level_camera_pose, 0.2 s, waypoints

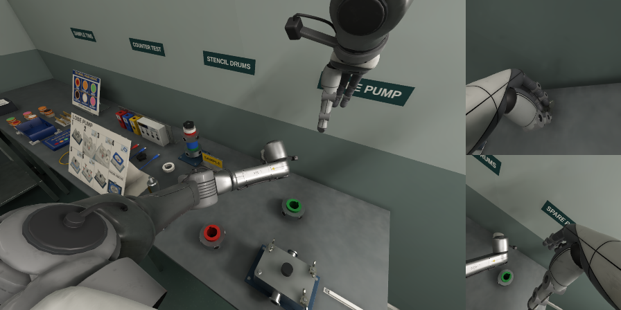R 199 212 380, 0 100 0, 52 0 85, 104, tips 9 -10 133, 25 112 135, 7 113 135, -11 113 131. L 172 692 681, 0 100 0, 4 0 -100, 10, tips 17 -38 133, 25 -66 136, 6 -63 135, -11 -44 63. Base. Head 31 41. Camera 720, 0 66 75, 100 0 0
R550553345500600500552500585104t500500500i500500500m500500500r500500500 L543673420500600500504500400010t500500500i500500500m500500500r500500500 B500500500 E500500

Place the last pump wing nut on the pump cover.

L544664418500600500499500400000t501482494i498512496m500507497r500499498
